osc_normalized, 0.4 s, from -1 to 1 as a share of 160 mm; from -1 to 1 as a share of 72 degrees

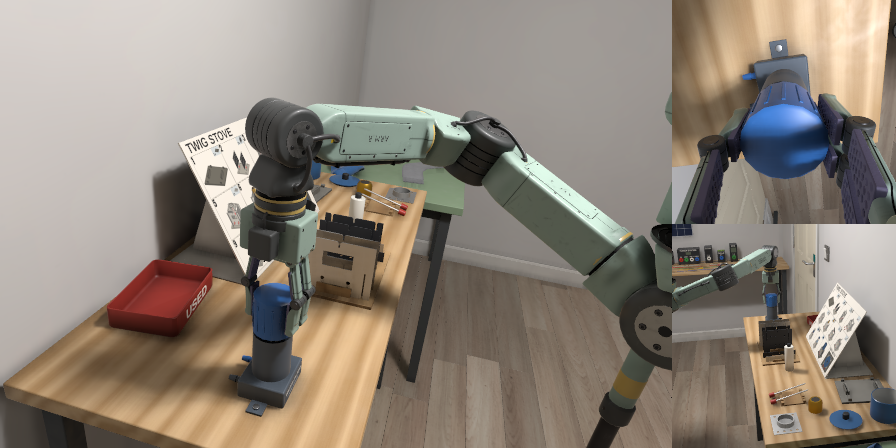R 758 -62 134, 0 0 -100, -88 47 0, 56. Camera 752 477 514, -11 -90 -41, -99 8 10

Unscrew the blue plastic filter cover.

[0.000, 0.001, 0.000, 0.000, 0.000, 0.654, 0.23]
